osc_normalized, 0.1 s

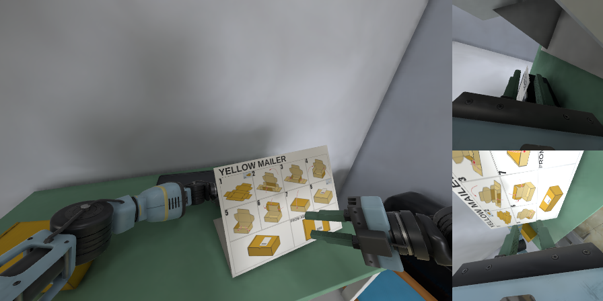R 447 -163 192, 39 77 -51, -42 -34 -84, 34. L 690 -22 78, 35 -93 -6, -8 3 -100, 28. Base. Camera 205 10 498, 88 10 -47, 11 -99 0

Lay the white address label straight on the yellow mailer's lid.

[0.000, 0.000, 0.000, 0.000, 0.000, 0.000, 0.38, 0.000, 0.000, 0.000, -0.001, 0.013, -0.001, 1.00, 0.000, 0.000, 0.000]
